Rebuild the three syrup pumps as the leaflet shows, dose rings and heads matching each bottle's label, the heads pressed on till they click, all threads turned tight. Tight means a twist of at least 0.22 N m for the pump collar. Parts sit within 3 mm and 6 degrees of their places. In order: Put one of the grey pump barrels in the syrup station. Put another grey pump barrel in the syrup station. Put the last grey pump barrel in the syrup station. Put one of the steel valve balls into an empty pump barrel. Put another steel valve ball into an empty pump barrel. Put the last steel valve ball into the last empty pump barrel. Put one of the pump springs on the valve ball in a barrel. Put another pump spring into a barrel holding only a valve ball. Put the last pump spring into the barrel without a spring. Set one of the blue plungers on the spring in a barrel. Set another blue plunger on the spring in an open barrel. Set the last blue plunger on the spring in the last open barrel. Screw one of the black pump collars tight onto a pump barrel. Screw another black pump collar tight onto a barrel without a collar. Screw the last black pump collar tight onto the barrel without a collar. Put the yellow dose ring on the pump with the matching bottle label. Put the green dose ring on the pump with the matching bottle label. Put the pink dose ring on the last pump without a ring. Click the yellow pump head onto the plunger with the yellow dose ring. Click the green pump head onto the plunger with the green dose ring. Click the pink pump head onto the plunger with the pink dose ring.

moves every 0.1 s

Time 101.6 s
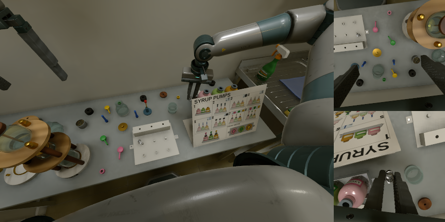C556 R536626355499600499401499515018e614533338 L412559311500600500403500475128e351508254 E485555

R558492537e538504474
R558495537
R558497537
R558499537
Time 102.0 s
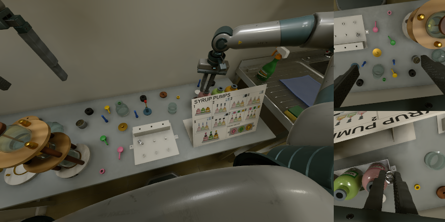C556 R556625369499600499401499515018e627536329 L412559311500600500403500475128e351508254 E485555

R558499537e521507482
R558500537e517506485
R557500538e513505488
R556502537
